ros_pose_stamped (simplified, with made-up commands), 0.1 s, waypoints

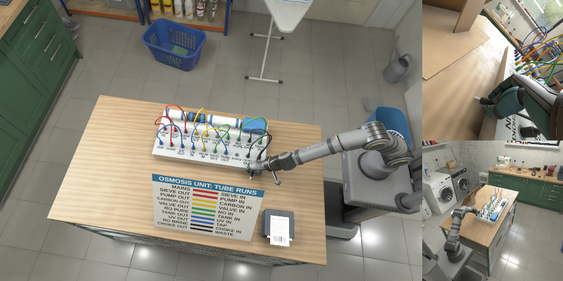R 623 128 28, 3 3 -100, 99 -13 3, 8, tips 13 25 105, 13 55 105, 5 36 63. Base. Camera 769 577 1191, 6 -45 -89, -99 -16 2
pose: {position: {x: 0.6230, y: 0.1282, z: 0.0282}, orientation: {x: 0.753, y: 0.658, z: 0.021, w: 0.001}}
gripper: {position: 0.0080}
thumb: {thumb_x: 0.0133, thumb_y: 0.0253, thumb_z: 0.1048}
index: {index_x: 0.0130, index_y: 0.0555, index_z: 0.1052}
middle: {middle_x: 0.0055, middle_y: 0.0362, middle_z: 0.0626}
base: {forward: 0.0000, left: 0.0000, turn_left: 0.000}

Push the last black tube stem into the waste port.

pose: {position: {x: 0.6225, y: 0.1278, z: 0.0279}, orientation: {x: 0.753, y: 0.657, z: 0.026, w: -0.003}}
gripper: {position: 0.0000}
thumb: {thumb_x: 0.0124, thumb_y: 0.0317, thumb_z: 0.1048}
index: {index_x: 0.0130, index_y: 0.0503, index_z: 0.1052}
middle: {middle_x: 0.0054, middle_y: 0.0364, middle_z: 0.0620}
base: {forward: 0.0002, left: 0.0003, turn_left: -0.001}
